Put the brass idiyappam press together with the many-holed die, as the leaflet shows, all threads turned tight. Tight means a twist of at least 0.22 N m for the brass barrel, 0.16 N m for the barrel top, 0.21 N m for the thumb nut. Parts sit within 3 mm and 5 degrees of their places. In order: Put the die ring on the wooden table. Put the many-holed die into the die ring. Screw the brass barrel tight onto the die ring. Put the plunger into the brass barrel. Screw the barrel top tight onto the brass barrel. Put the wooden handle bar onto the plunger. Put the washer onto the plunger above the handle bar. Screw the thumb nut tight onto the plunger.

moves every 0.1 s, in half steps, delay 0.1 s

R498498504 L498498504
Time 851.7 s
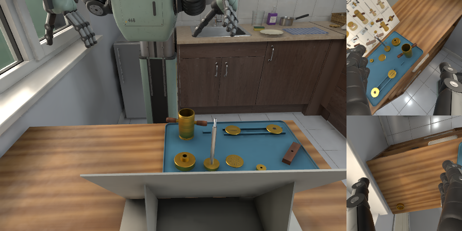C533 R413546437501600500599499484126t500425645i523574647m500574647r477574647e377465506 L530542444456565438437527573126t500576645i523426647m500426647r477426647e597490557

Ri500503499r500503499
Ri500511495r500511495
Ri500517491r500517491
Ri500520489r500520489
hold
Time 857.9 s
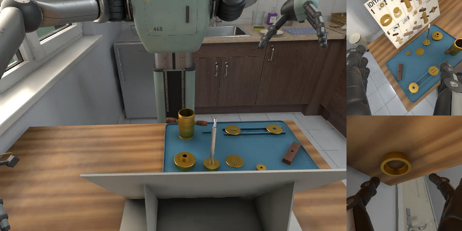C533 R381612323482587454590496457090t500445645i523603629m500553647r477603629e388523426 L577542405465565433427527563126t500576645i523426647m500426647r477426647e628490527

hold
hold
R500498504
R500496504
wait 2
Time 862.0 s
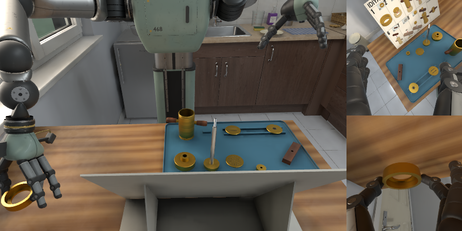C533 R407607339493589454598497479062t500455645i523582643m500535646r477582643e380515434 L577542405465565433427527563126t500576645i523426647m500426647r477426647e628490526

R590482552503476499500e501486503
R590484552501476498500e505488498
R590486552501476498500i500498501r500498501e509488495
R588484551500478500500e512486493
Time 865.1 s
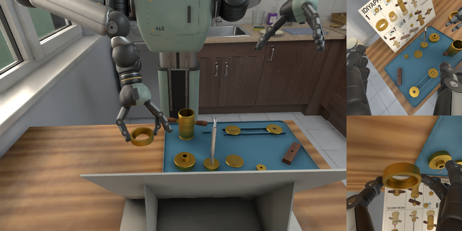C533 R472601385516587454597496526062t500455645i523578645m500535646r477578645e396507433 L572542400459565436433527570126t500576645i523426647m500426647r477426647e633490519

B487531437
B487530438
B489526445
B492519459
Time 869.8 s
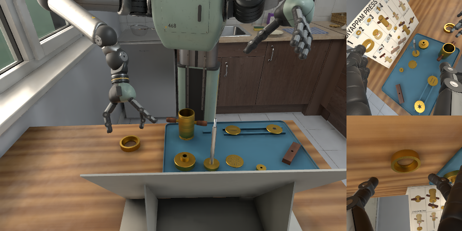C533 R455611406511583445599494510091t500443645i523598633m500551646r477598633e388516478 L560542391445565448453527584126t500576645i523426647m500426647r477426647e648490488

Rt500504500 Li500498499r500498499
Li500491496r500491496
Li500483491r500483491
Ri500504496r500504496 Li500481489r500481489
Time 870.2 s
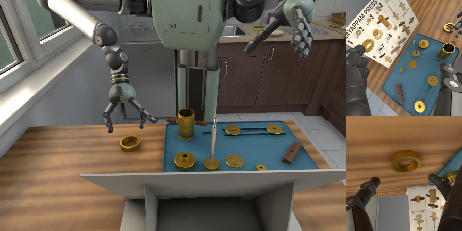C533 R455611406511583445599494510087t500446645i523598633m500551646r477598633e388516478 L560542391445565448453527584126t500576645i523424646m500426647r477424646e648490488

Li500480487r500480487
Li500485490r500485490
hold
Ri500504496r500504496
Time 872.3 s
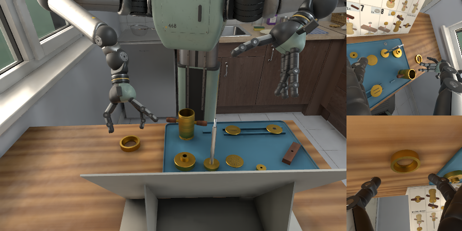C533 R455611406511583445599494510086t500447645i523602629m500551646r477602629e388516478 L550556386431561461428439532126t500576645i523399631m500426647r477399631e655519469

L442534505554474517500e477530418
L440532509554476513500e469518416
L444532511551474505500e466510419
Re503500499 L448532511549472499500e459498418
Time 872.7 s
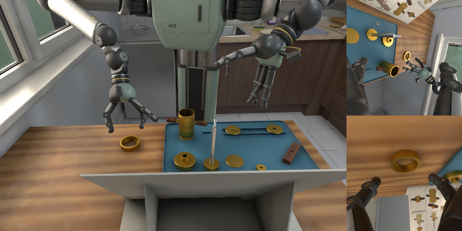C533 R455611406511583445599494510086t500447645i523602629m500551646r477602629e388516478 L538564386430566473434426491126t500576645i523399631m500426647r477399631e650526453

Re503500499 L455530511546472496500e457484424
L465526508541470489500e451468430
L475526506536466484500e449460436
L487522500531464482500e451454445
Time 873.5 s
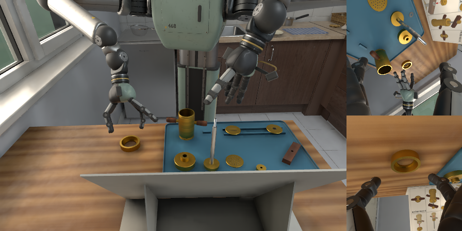C533 R455611406511583445599494510086t500447645i523602629m500551646r477602629e388516478 L530576386458588480448459425126t500576645i523399631m500426647r477399631e632512427

L527498480505460480500e461446484
L530492479502462483500e460446490
L532490480499466484500e467448495
L531488482498470486500e472456498
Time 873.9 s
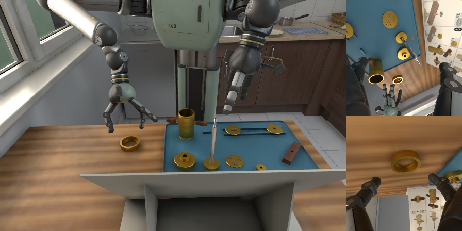C533 R455611406511583445599494510086t500447645i523602629m500551646r477602629e388516478 L537575380477594473468467411126t500576645i523399631m500426647r477399631e624500424

L529488485496474489500e473462500
L524488487495478491500e479470501
L520490492496484494500e482478500
L512492494498490495500
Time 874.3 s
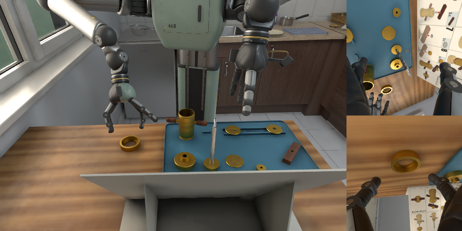C533 R455611406511583445599494510086t500447645i523602629m500551646r477602629e388516478 L543573377489594468482466408126t500576645i523399631m500426647r477399631e620492424

L505494498499494497500
L502498501498498499500
hold
hold
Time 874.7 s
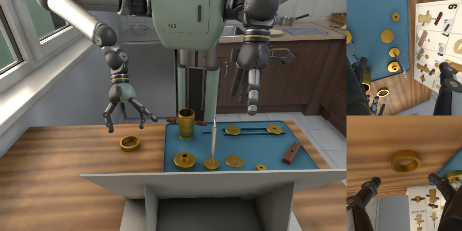C533 R455611406511583445599494510086t500447645i523602629m500551646r477602629e388516478 L544572376492594466485465407126t500576645i523399631m500426647r477399631e618490425

hold
hold
L500498504
L499496506
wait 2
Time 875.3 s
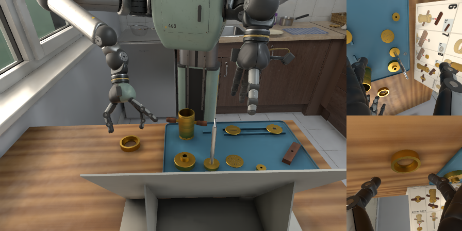C533 R455611406511583445599494510086t500447645i523602629m500551646r477602629e388516478 L544572376492594466485465407126t500576645i523399631m500426647r477399631e618490425

hold
R489490510496494498500 L499490502t500497500i500498498m500503500r500498498
R476482522492488494500 L499486502503500499500t500493500m500507500
R461476535486480487500 L498506504t500490500m500510500
R449472542483472481500 L497536505t500489500m500511500
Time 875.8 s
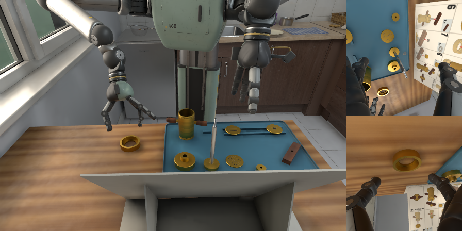C533 R453609407515581443599492515086t500447645i523602629m500551646r477602629e384517485 L545570376492594467485466407126t500573645i523400631m500429647r477400631e618489425

R443470544475468477500 L499556506497500501500t500490500m500511500
R446470543469466476500 L500562504493500501500t500492500m500511500
R449470542464466478500 L504566502492498503500t500494500m500511500e503546479
R450470540462468477500 L504566502t500495500m500511500e504554478
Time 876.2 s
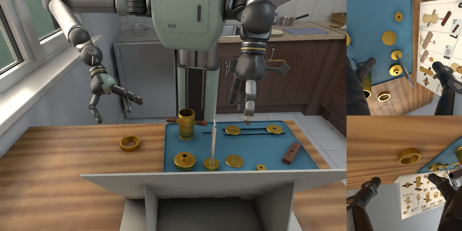C533 R441602416540567437591482538086t500447645i523602629m500551646r477602629e372525520 L544581376492593465485465408101t500561646i523400632m500443647r477400632e618494422

R451472538461472479500 L504562502504500500500t500494499m500511498e495548478
R448474539457474479500 L503562499512500497500t500493499m500511494
R448472539457476479500 L501556498520500494500t500492499m500509494
R445470540455478478500 L501552498528502493500t500491500
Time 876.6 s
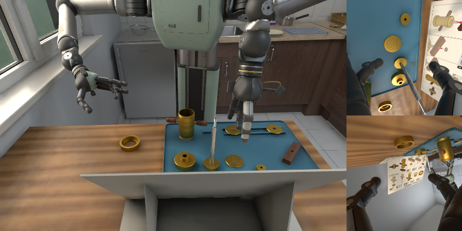C533 R430596425563539432577485562086t500447645i523602629m500551646r477602629e373531542 L544596376493594468486467407081t500555645i523400632m500456645r477400632e617504417

R450468540459484480500 L501548498530502492500t500491497m500502496
R459468536463488484500 L501544498529500494500t500491494
R484474515472490489500 L503540499525500494500t500495496m500501499
R507482495482494491500 L503536499518500495500t500494502i500499499m500510498r500499499
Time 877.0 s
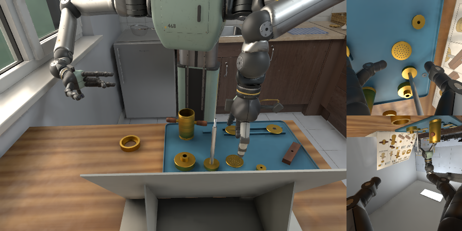C533 R419588433574508434567497574086t500447645i523602629m500551646r477602629e375533547 L544607376498599490484489402065t500545643i523400632m500462639r477400632e609507411

R513490491 L503528499510500498500t500499499i500497497m500500499r500497498
L504520502507500499500t500496498i500497498m500502500
L503508504t500492497i500499499m500507498r500500499
Lt500500497i500497497m500497501r500498498
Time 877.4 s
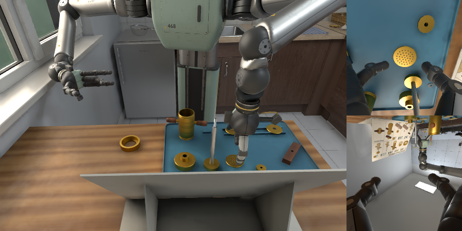C533 R420586432576500435565500576086t500447645i523602629m500551646r477602629e374534543 L544614376500600500484500401057t500540641i523400632m500465638r477399631e604510408

Lt500501497i500498498
L502500501
Lt500502498
hold
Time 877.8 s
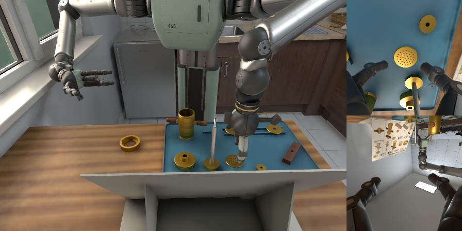C533 R420586432576500435565500576086t500447645i523602629m500551646r477602629e374534543 L544614376500600500484500401057t500539638i523398629m500464639r477397629e604511408

hold
hold
R504498502 L504498502
L504498500
R504498502
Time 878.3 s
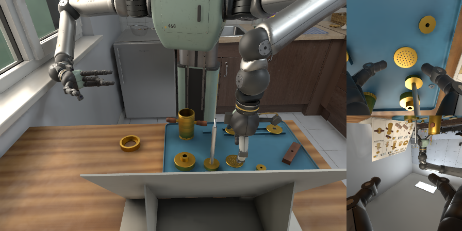C533 R420586432576500435565500576086t500447645i523602629m500551646r477602629e374534543 L544614376500600500484500401059t500539637i523397629m500463639r477397629e604511408

hold
hold
hold
L495516502
L490532502
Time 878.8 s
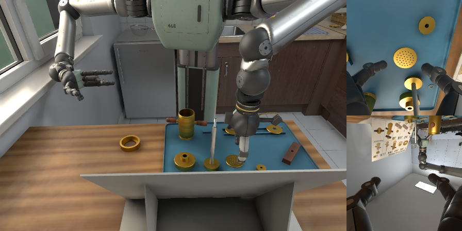C533 R420586432576500435565500576086t500447645i523602629m500551646r477602629e374534543 L544614376500600500484500401059t500540637i523397629m500463639r477397629e604511408

L493540501
L498538499e491530491
L502530501e496530494
L502518501
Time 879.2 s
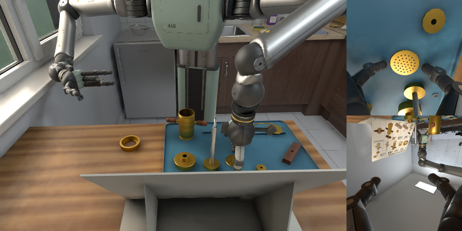C533 R420586432576500435565500576086t500447645i523602629m500551646r477602629e374534543 L542623376500600500484500401059t500539636i523397629m500463639r477397629e601515406

L503516504
hold
Lt500501502
Lm500499501
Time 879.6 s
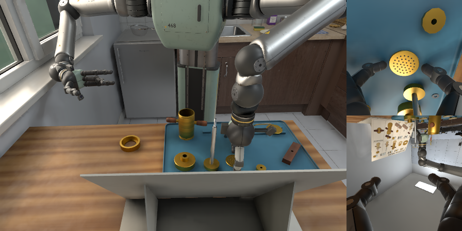C533 R420586432576500435565500576086t500447645i523602629m500551646r477602629e374534543 L542623376500600499484499401059t500539636i523397629m500462638r477397629e602517406

Lt500499499m500502498
L505514504t500495494m500506494
L505512504m500506494
Lt500495495m500506495
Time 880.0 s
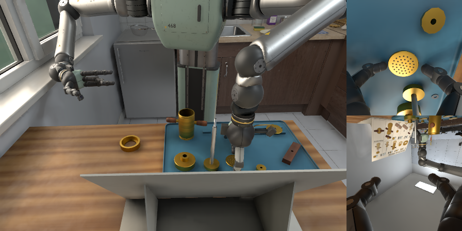C533 R420586432576500435565500576086t500447645i523602629m500551646r477602629e374534543 L542624375500600499484499401054t500537633i523397629m500465634r477397629e602517406

Lm500504498
Lm500504499
Lt500499500m500504499
Lt500501504m500502499
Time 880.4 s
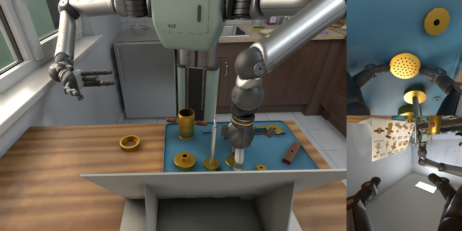C533 R420586432576500435565500576086t500447645i523602629m500551646r477602629e374534543 L542625376500600500484500401046t500534628i523397629m500470631r477397629e601518405

Lt500499504i500502502m500505498r500503502
Lt500497503i500506505m500507498r500506505
Lt500498501m500505498r500506505
Lt500497498i500506505m500506498r500505504
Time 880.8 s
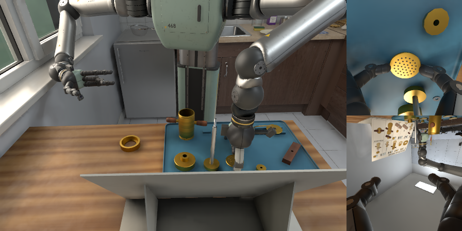C533 R420586432576500435565500576086t500447645i523602629m500551646r477602629e374534543 L543624376500600500484500401046t500534631i523400632m500470631r477401631e602518406

Li500506505r500506504
L502500501i500506505r500506504
L502498501t500496499i500505503
L502496501t500495499i500502502m500507498r500504503
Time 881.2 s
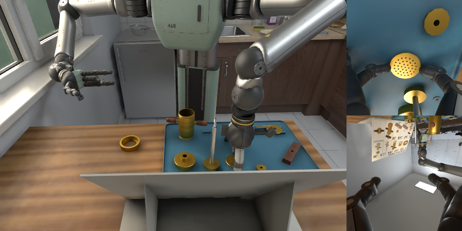C533 R420586432576500435565500576086t500447645i523602629m500551646r477602629e374534543 L543624376500600501484501401046t500534630i523404635m500471631r477406635e601518406

Li500503502m500508498r500505503
L502496501t500494498i500502502m500509497r500506504
Li500503502r500507504
L500496500
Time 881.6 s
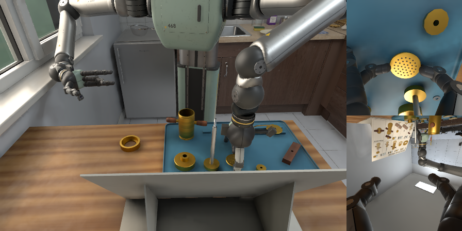C533 R420586432576500435565500576086t500447645i523602629m500551646r477602629e374534543 L543624376500600501484501401046t500534630i523408638m500470631r477410638e601517406

Li500503502m500509498r500506504
Li500504503r500506503
L502498501
Lm500509497r500507504
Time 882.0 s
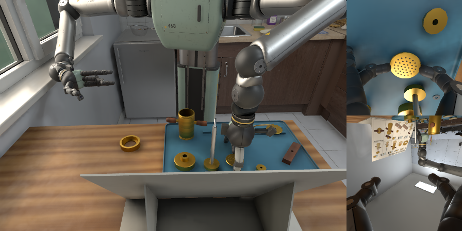C533 R420586432576500435565500576086t500447645i523602629m500551646r477602629e374534543 L542623376500600501484501401046t500534630i523410639m500471632r477413640e602517406

Li500501501r500505503
L502498501
L502492501r500506503
L502484501
L502480501r500505503
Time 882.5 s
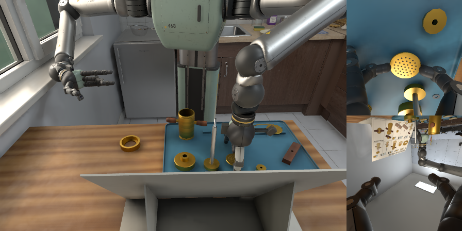C533 R420586432576500435565500576086t500447645i523602629m500551646r477602629e374534543 L543623376500600501484501401046t500534630i523412641m500471632r477417642e602517406

L500474504
L498454513
L494434522
L486426542
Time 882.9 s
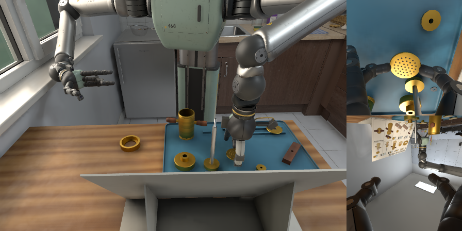C533 R420586432576500435565500576086t500447645i523602629m500551646r477602629e374534543 L542616377500600500484500401046t500534630i523412641m500471632r477422645e603514407

L475426561
L466436575e493464505
L457448581e472454502
L448460581e456450499
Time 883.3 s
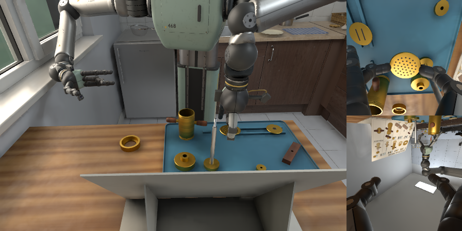C533 R420586432576500435565500576086t500447645i523602629m500551646r477602629e374534543 L537601389500600500484500401046t500534630i523412641m500471632r477422645e605506409

L441470581e445462494
L432478576e433474488
L425484568
L418490556
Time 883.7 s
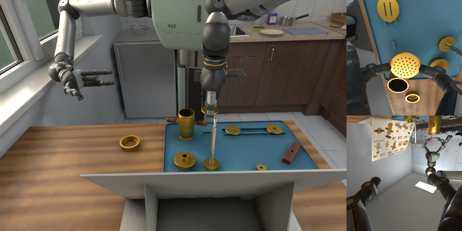C533 R420586432576500435565500576086t500447645i523602629m500551646r477602629e374534543 L523594406500600499484499401046t500534630i523412641m500471632r477422645e593497408

L409498545503500499500
L407504528
L404508516e399502498
L401514503e401504503
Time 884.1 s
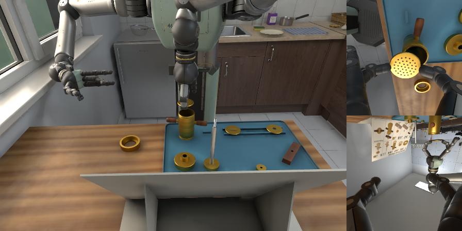C533 R420586432576500435565500576086t500447645i523602629m500551646r477602629e374534543 L503594415501600500484500401045t500534630i523412641m500471632r477422645e572496405

L402520491
L406524479
L411528468
L416534462
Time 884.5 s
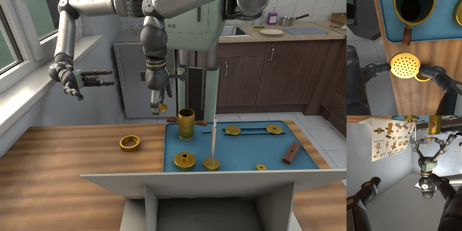C533 R420586432576500435565500576086t500447645i523602629m500551646r477602629e374534543 L481598414501600501484501401045t500534630i523412641m500471632r477422645e550499406

L421540456
L429548453
L442556454496500503500
L464554469
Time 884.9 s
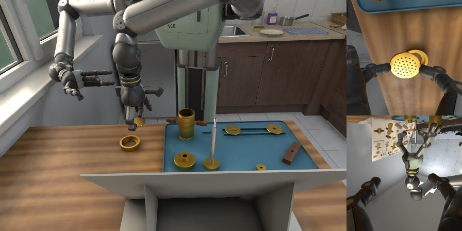C533 R420586432576500435565500576086t500447645i523602629m500551646r477602629e374534543 L463607405501600501484501401045t500534630i523412641m500471632r477422645e532508410

L485544484
L499524493
L504506497
L504498500
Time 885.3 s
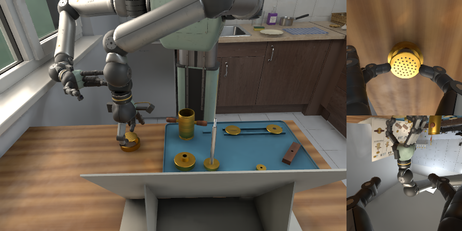C533 R420586432576500435565500576086t500447645i523602629m500551646r477602629e374534543 L457617400500600500484500401045t500534630i523412641m500471632r477422645e525515412

hold
hold
L502506501503500499500
L502514501504500500500
